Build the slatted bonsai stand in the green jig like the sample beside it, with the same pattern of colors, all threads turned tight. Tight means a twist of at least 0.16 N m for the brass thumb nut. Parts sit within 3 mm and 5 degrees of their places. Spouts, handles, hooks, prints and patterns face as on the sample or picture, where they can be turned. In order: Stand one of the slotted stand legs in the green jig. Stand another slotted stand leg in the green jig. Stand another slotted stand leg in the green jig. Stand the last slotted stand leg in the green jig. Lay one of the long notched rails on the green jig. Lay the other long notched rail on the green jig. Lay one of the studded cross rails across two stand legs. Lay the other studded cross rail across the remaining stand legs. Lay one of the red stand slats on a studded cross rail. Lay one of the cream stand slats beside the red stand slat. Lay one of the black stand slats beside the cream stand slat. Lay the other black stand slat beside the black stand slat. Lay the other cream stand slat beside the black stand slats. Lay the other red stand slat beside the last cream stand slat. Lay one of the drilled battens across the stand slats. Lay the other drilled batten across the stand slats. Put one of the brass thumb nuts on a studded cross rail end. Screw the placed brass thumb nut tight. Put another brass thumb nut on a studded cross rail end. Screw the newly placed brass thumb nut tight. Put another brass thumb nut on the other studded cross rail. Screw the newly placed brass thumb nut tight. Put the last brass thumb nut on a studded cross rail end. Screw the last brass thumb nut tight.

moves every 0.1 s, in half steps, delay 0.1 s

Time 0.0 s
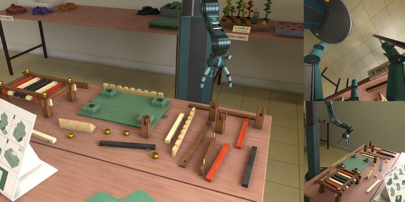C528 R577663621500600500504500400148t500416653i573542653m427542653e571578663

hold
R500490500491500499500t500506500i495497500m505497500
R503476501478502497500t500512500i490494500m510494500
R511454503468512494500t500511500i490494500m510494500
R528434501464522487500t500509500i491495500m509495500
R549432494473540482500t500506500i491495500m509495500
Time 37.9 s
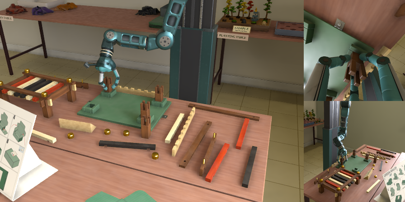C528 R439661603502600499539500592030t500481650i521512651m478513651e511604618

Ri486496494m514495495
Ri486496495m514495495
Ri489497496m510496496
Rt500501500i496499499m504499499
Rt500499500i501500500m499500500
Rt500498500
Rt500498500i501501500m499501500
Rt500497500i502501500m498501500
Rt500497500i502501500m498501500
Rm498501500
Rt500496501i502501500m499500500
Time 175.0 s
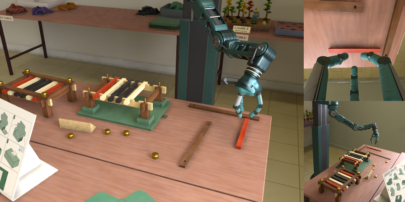C528 R588652519500600500581500559038t500473653i524514653m477513652e577600590

R500536500e499538498
R500530500e501538497
R500522500e501534497
R501514502e499522496
hold
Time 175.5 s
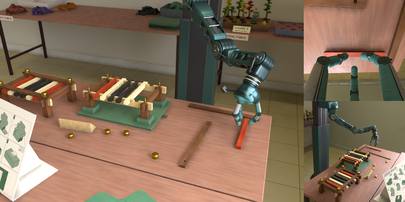C528 R588659519500600500581500559038t500473653i524514653m477513652e577609590

R500502500
hold
hold
hold
R498520501t500497500i502501500m498501500
R498538501502500499500
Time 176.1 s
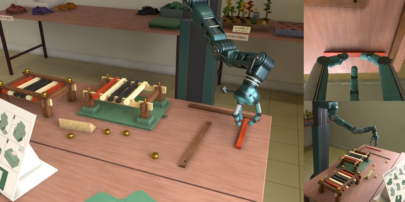C528 R588661519500600499580500559039t500472653i524514653m476514653e577609590

R498548501m498501500
R500548500500500500500
R501540502
R500526500
R500514500
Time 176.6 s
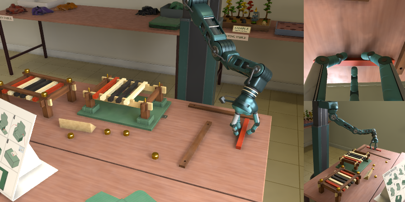C528 R588672519500600500580500559043t500470653i525515653m474515653e577609590

hold
hold
R500500500
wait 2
Rt500506500i495497500m505497500
Rt500512500i490494500m510494500
Rt500504499i495497499m504498499
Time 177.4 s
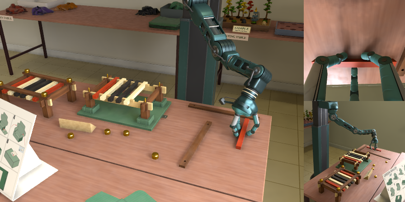C528 R588672519500600500580500559041t500472653i525514653m475514653e577609590

Rt500507497i490494496m510494496
Rt500509496i489494494m512493494
hold
Ri492495496
Rm512493495
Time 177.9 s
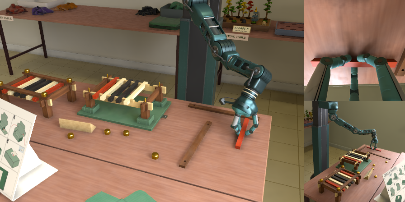C528 R588672519500600500580500559021t500483650i514508650m480511652e577609590

Ri493496497
hold
Rt500504498i493496497m513492494
R500498500m514492494
R500488500e502488499
R500476500e502474499
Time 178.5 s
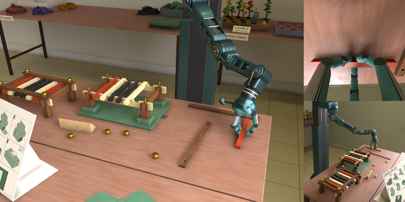C528 R588672519500600500580500559020t500484650i513508650m480512653e577609590

R500464500e500462500
R500456500e500458500
R500446500e500458500
R498448501e500460500
R498456501e500458500
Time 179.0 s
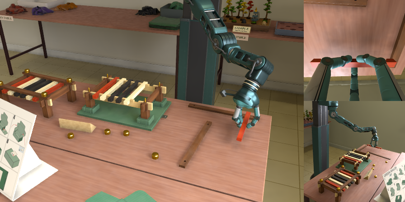C528 R588661519500600500581500559020t500484650i513507650m480512653e577600590

R500456500e500458500
R500458500e502458499
R500460500e500458500
R500460500e500458500
R500458500e500460500
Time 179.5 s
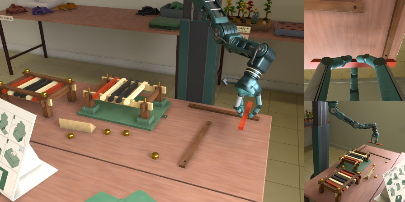C528 R588649519500600500580500559020t500484650i513507650m480512653e577589590

R501458502e500460500
R501458502e500458500
R500458500e500456500
R500460500e500456500
R500456500e500456500
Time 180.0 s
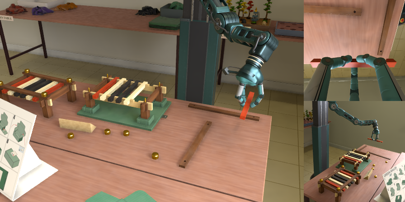C528 R588637519500600500580500559020t500484650i513507650m480512653e577575590

R500458500e500456500
R498468501e500456500
R498480501e500468500
R500490500
hold
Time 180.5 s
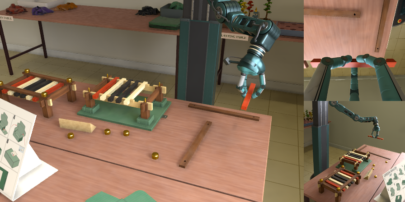C528 R588629519500600500580500559020t500484650i513507650m480512653e577566590

hold
hold
hold
R474498511
R445500525
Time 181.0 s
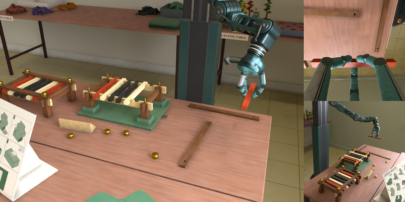C528 R586628519500600500580500559020t500484650i513507650m480512653e576568591

R414502539
R393498546500498500500
R382498552
R381498553
R382500552
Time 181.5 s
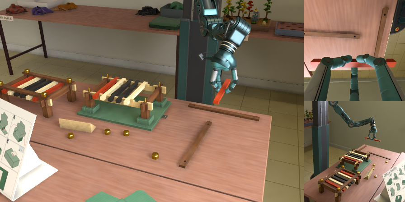C528 R558628532500600500580500560020t500484650i513507650m480512653e560588605

R382500550501498502500
R384498549
R382498550
R382500552
R382500552
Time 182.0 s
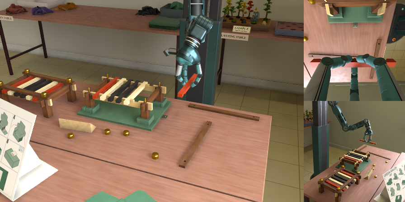C528 R525628546500600500579500561020t500484650i513507650m480512653e546596617

R382500552500498500500
R384502551
R384512551
R391522547
R411540538
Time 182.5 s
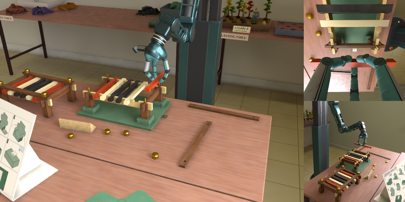C528 R497630558500600500579500562020t500484650i513507650m480512653e536598624

R437552527
R465550516
R487540506
R498524501
R500508500
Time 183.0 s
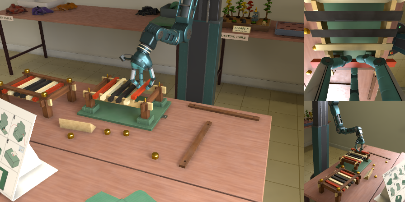C528 R485642563501600500579499562020t500484650i513507650m480512653e532600628

hold
hold
R501502502500498500500
R501506502501498497500
R500510500503498497500
R499510498501498497500
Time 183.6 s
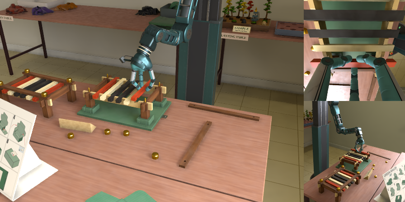C528 R485643563501600501578499562020t500484650i513507650m480512653e532600629

R500508500
R500506500
R502506499
R502506499
R500508500
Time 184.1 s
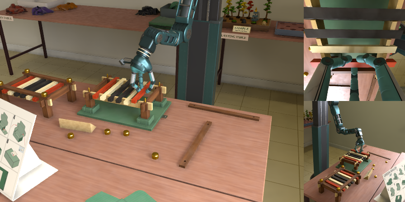C528 R485646563502600501578498563020t500484650i513507650m480512653e532600629

R500508500
R500508500
R500510500
R500510500
R500506500
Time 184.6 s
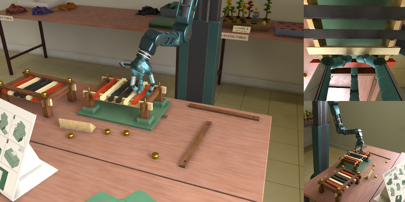C528 R485648563502600501578498563019t500484650i513507650m480512653e532600629

R500502500
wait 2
Rt500503499i495497497m513493494
R502498499t500498501i500500499m507496497
R504496499t500491502i507504502m500500499
R506496498t500489503i510506503m497502500
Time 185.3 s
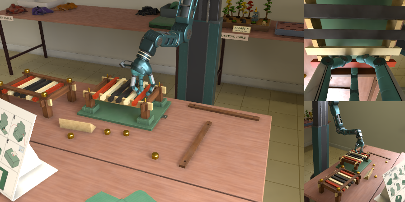C528 R485649563502600501578498563021t500483650i514508650m480512653e532600629

Rt500490502i510506503
Rt500496501i508504502
Rt500499500i503502500
Ri501500500
R498498501
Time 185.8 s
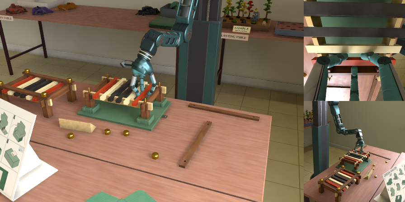C528 R486648563502600501578498563038t500473653i524514653m477513653e532600629

R500484500
R500468500
R500466500i499500500
R500472500
R500484500
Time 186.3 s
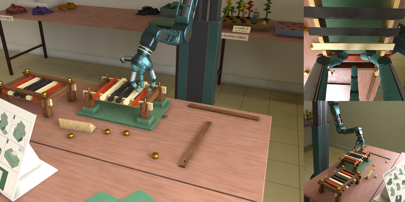C528 R486642563502600501578498563038t500473653i524514653m477513653e532599628

hold
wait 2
Rt500492502i507504502m493504502
Rt500474505i523513505m477513505
Rt500457502i539523502m461523502
Rt500457498i541524497m459524497
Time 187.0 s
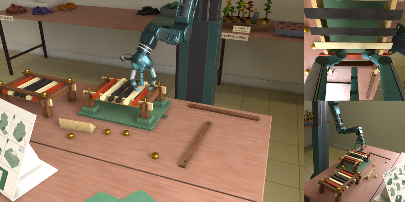C528 R485641563502600501578498563057t500462656i531518655m469518656e531599628

Rt500469495
Ri514508496m486508496
hold
hold
hold
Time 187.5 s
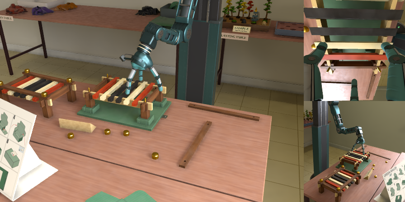C528 R485641563502600501578498563148t500416653i572542653m428542653e531599628

R527492499500504500500t500506500i498499500m502499500
R559486499500510500500t500513500i493496500m507496500
R594488496500516500500t500512500i490494500m510494500
R617494497500520500500t500509499i491495499m509495499
R630498497501522502500t500505499i491495499m509495499
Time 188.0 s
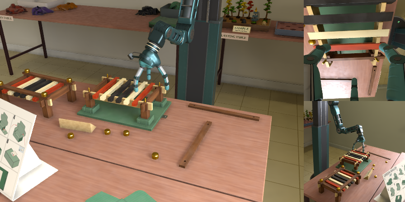C528 R497639562502600501582498557133t500427653i565538653m435538653e537601629

R632500496501524502500t500504500i490495500m509495500
R631500494500524500500t500505500i489494500m510494500
R629500495501524497500t500506500i489494500m511494500
R629500495502524499500t500508500i490494500m510494500
R632502496500524500500t500508500i489494500m510494500
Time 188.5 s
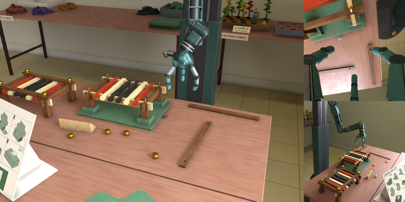C528 R533639562500600500593500538104t500436652i550529652m449529653e549602631

R632510496500522500500t500508500i490494497m510494498
R627522495502522499500t500508500i490494493m510494494
R616544495501522497500t500508500i490494488m510494489
R598568497499518498500t500510499i494497492m510494486
R565582497499512498500t500512493i496498493m504498493
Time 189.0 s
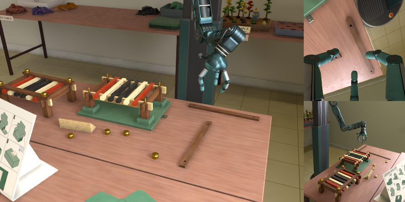C528 R570646561499600500599501516066t500450652i532518643m468519644e564598624

R534584499499506498500t500512490i497498495m503498495
R513568500t500511487
R504548499t500505494
R500524500t500502496m500500499
R500506500500500500500t500501498
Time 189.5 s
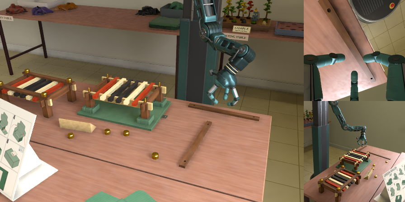C528 R577664561500600500599500512049t500466639i528516637m472516637e567597622

R500500500t500501502i497498499m503499499
Rt500499502i500500499m499500500
R498502501t500501499m501500500
R499518498t500501497i501501500m499501500
R499536496t500501497
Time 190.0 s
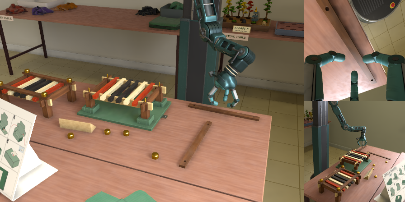C528 R577664561500600500599500512047t500467639i527516636m473516636e567597622

R499544496
R499544498
R500536500
R500524500
R501512502
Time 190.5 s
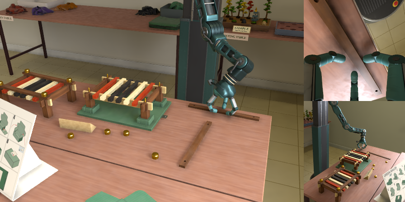C528 R577675560499600500599500512048t500468637i528516636m472516636e568595618

R501504502
hold
R500500500500502500500
hold
hold
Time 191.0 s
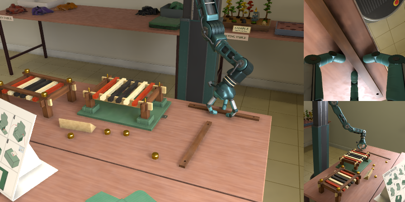C528 R577676560500600500599500511048t500468637i528516636m472516636e569595618

Rt500502500i498499500m502499500
Rt500508500i493496500m507496500
Rt500511500i490494500m510494500
Rt500511500i490494500m510494500
Rt500500499i499500499m501500499
Rt500500497i496498496m502499497
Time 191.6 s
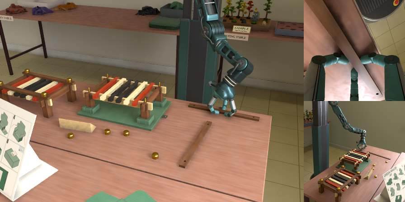C528 R577676560500600500599500511030t500477638i522512638m480511637e569594618

Rt500503496i492495494m505497495
Rt500505497i491495494m507496495
Rt500504498
hold
Rm505497497
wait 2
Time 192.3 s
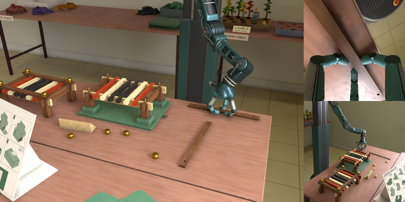C528 R577676560500600500599500511029t500478635i522513635m481511634e569594618

R500470500
R497438499
R488408502500498500500
R477386508
R456382513500498500500
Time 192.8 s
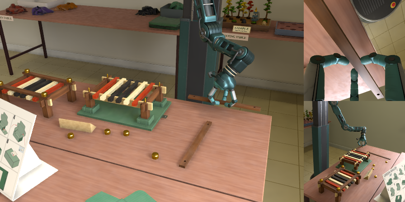C528 R574658561500600500599500512029t500478635i522513635m481511634e565598623

R434394518497498499500
R410420526498498501500
R389446533501498502500
R377474535
R372492534503500501500
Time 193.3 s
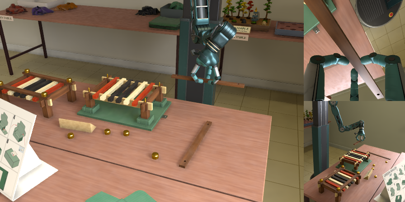C528 R549639568500600498599500513029t500478635i522513635m481511634e555603632

R372498534
R372500534501502502500
R370500535
R373500536499504503500
R373500536
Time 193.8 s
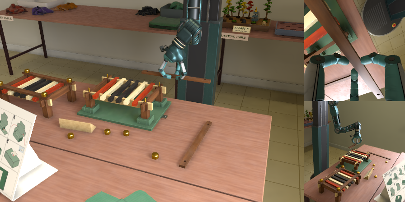C528 R514638577500600499599500511029t500478635i522513635m481511634e546605640

R372502534
R374502534
R376502533499498503500
R387504529499496503500
R407508525501496502500
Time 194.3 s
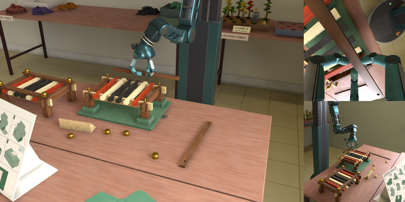C528 R481639586500600499599500512029t500478635i522513635m481511634e536604639

R434512518501496502500
R460516511
R482512504
R494504500
hold
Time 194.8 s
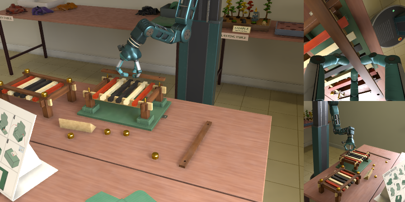C528 R471642589500600499599500514029t500478635i522513635m481511634e532603639

hold
R502500499
R502504499498500501500
R502508499
R501508502498502501500
R501508502496502501500
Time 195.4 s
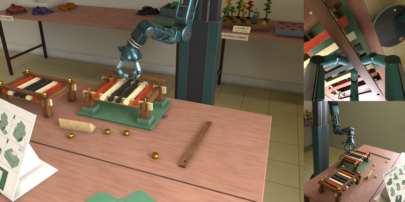C528 R471643589499600498599501514029t500478635i522513635m481511634e533603639

R500508500
R500506500
R502506499
R502508499
R500510500
